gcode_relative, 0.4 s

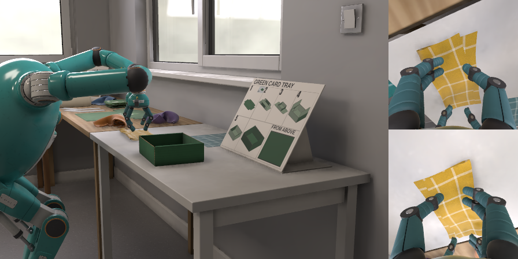R 488 -69 47, -1 1 -100, -95 31 1, 35, tips 0 -27 145, 12 26 147, -12 25 147. L 515 82 47, 1 -1 -100, 95 -32 1, 35, tips 0 27 145, 12 -26 147, -12 -26 147. Base. Camera 11 -1948 365, 36 92 -17, 93 -36 -1

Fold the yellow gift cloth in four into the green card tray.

T1 G91 G1 X-14.5 Y10.8 Z5.3 A0.5 B-0.3 C-11.0 S35.7
T2 G91 G1 X12.0 Y-10.6 Z5.4 A-0.5 B0.2 C-11.0 S35.6
